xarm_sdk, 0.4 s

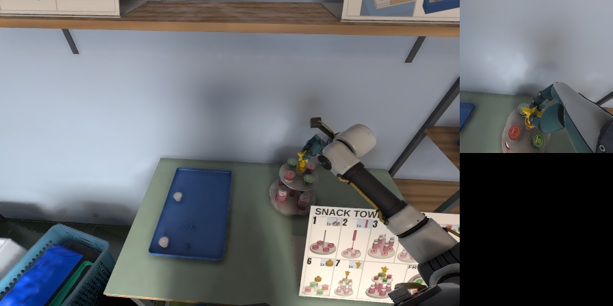R 502 -470 250, 27 32 -91, 74 -68 -1, 6, tips 15 35 124, 24 55 125, 6 57 124, -10 43 56, -22 42 51. Base. Head -20 43. Camera 80 -34 782, 68 -25 -69, -35 -94 0
arm.set_servo_cartesian([502.3, -469.7, 250.1, -179.1, -24.6, 47.1])
arm.set_gripper_position(54)
arm.move_thumb(15.0, 35.0, 123.6)
arm.move_index(24.2, 55.4, 124.9)
arm.move_middle(6.1, 56.9, 124.3)
arm.move_ring(-10.3, 43.0, 56.0)
arm.move_little(-21.9, 42.0, 50.7)
base.move(0.0, 0.0, 0.0)
head.move(-20.2, 43.1)

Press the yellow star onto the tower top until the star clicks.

arm.set_servo_cartesian([501.4, -469.4, 230.5, -178.7, -24.5, 46.8])
arm.set_gripper_position(0)
arm.move_thumb(18.3, 60.9, 112.6)
arm.move_index(20.4, 42.2, 119.0)
arm.move_middle(5.9, 45.5, 118.7)
arm.move_ring(-10.4, 43.5, 56.0)
arm.move_little(-21.5, 42.0, 50.6)
